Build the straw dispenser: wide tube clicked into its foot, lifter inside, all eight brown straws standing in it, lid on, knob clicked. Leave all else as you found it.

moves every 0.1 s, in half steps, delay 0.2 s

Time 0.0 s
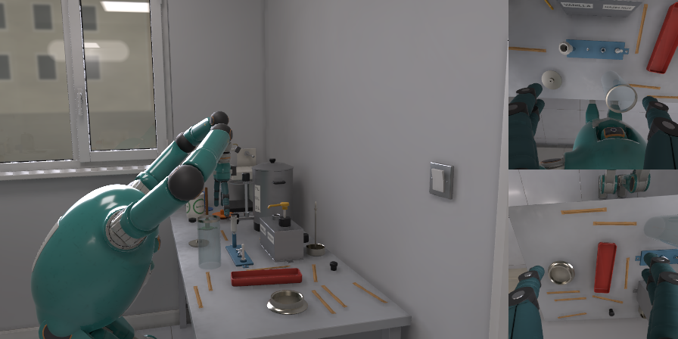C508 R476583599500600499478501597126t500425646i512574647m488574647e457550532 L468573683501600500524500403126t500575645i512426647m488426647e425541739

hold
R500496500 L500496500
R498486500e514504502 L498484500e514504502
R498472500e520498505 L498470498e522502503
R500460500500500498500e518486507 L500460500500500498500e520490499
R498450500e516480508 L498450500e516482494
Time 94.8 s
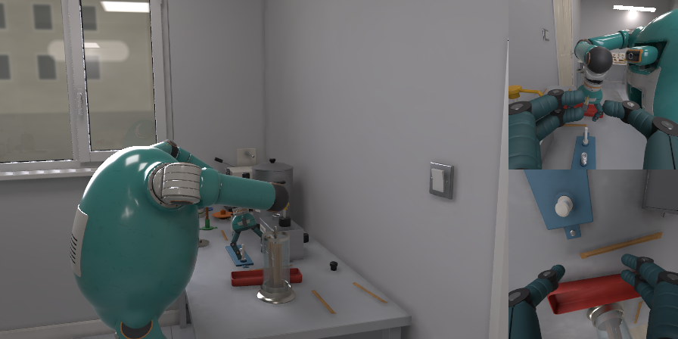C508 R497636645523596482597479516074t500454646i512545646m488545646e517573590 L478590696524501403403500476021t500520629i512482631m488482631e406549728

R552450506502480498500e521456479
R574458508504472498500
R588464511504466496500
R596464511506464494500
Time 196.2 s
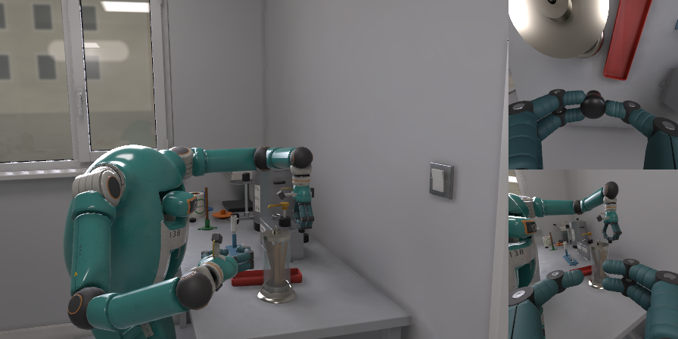C508 R488591513528500596596500472021t500480629i512518631m488518630e407614487 L537598601500600499475501597020t500520629i512483631m488484631e512551671

L469462465
L481476477502502500500
L492490490
hold
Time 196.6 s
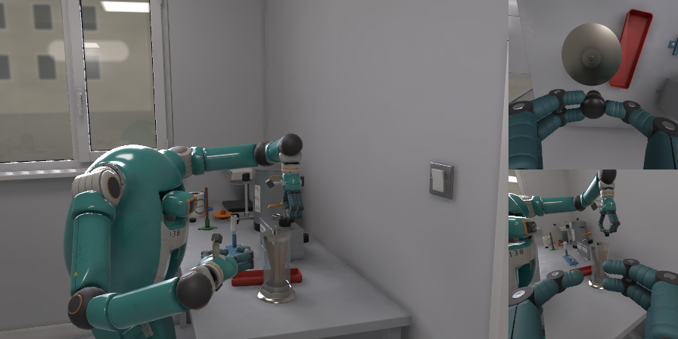C508 R488591513528500596596500472021t500480629i512518631m488518630e407614487 L530590594500600500476500597020t500520629i512483631m488484631e513547665

Lt500493497i500507497m500507496
hold
L498500500
L492500500
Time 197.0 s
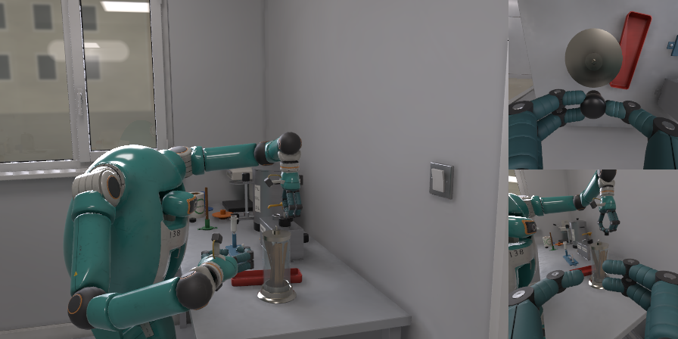C508 R488591513528500596596500472021t500480629i512518631m488518630e407614487 L530589593500600500476500597020t500520629i512483631m488484630e513546663

L484502498
L472504493
L462504489498500500500
L460506487
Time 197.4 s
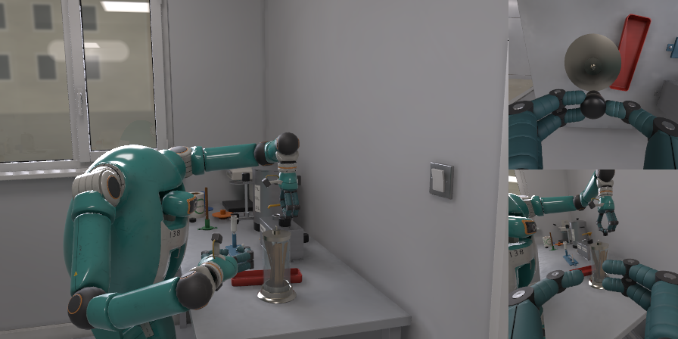C508 R488591513528500596596500472021t500480629i512518631m488518630e407614487 L527589592500600500476500597020t500521629i512483630m488484630e513547664

L466506491
L478508493
L490506498
L498504500
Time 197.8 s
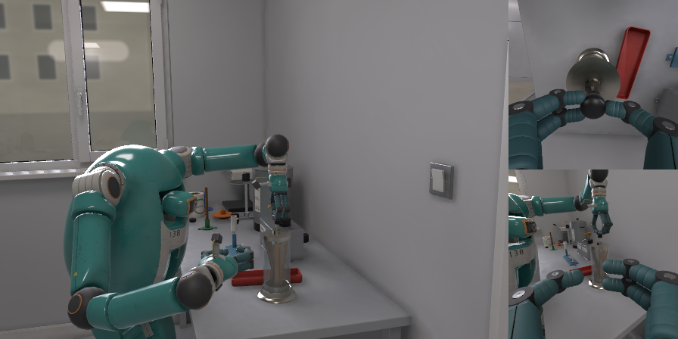C508 R488591513528500596596500472021t500480629i512518631m488518630e407614487 L519591590501600499476501597020t500521629i512483630m488484630e513548663

hold
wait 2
L500502500t500487494i500512494m500511494
L500506498t500480488i500518490m500517490
L500508498t500477486i500520488m500519488
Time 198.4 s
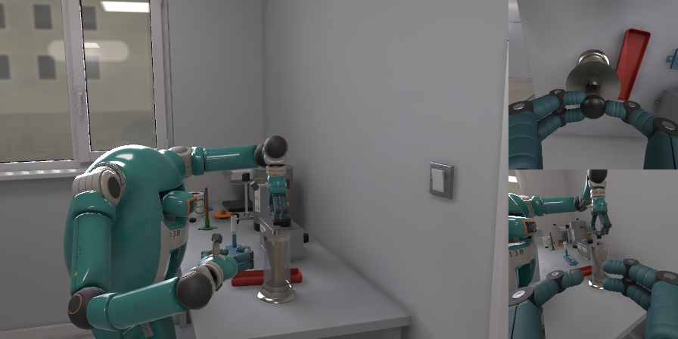C508 R488591513528500596596500472021t500480629i512518631m488518630e407614487 L519591590500600499476501597020t500521629i512483630m488484630e513548663

L500510498t500477486i500520488m500520488
L500510500i500521488m500521488
L500510500
L500510500
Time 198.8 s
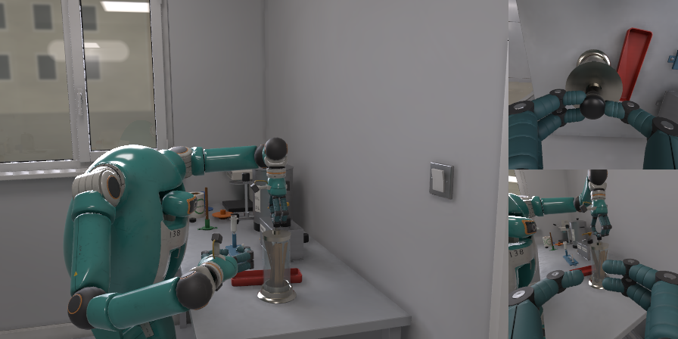C508 R488591513528500596596500472021t500480629i512518631m488518630e407614487 L519593589500600499476501597018t500519629i512484630m488484630e513549663

L500512500
L500510500
L500510500e500498502
L500500500
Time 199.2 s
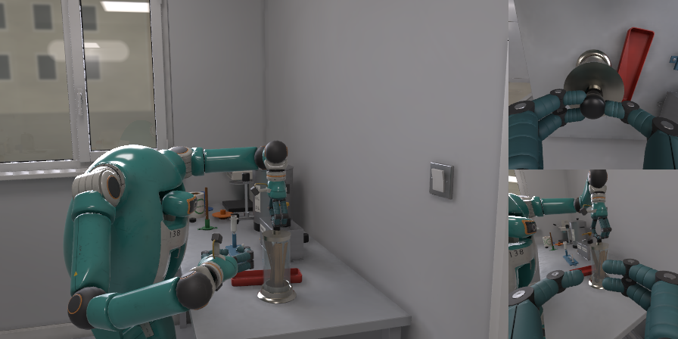C508 R488591513528500596596500472021t500480629i512518631m488518630e407614487 L519595589500600499476501597018t500519629i512484631m488484630e513550663

hold
hold
hold
hold
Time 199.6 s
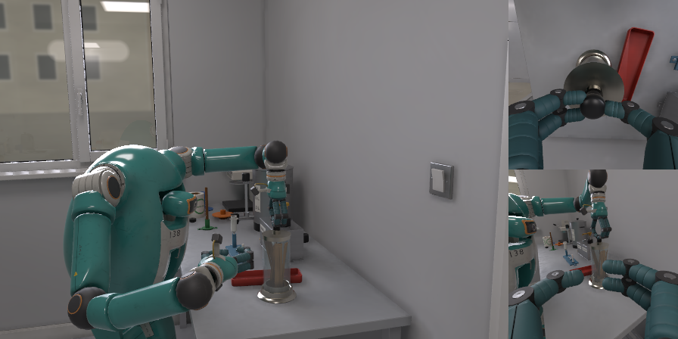C508 R488591513528500596596500472021t500480629i512518631m488518630e407614487 L519595589500600499476501597018t500519629i512484631m488484630e513550663

hold
L502502500
L502508500
L500514500
L500520500
L500524500
L500528502
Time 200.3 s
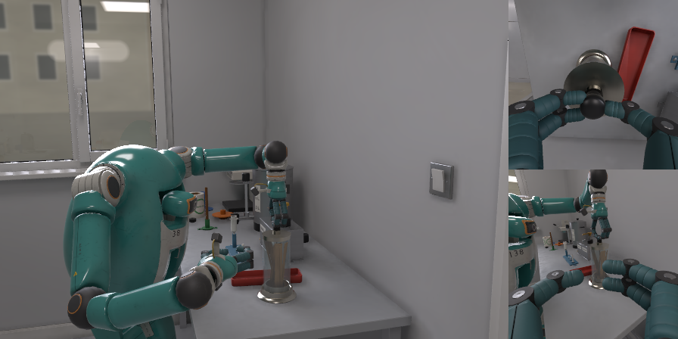C508 R488591513528500596596500472021t500480629i512518631m488518630e407614487 L519595589501600499476501597018t500519629i512484630m488484630e513550663

L500530502
L500530502t500477487i500520490m500519490
L500532502
hold
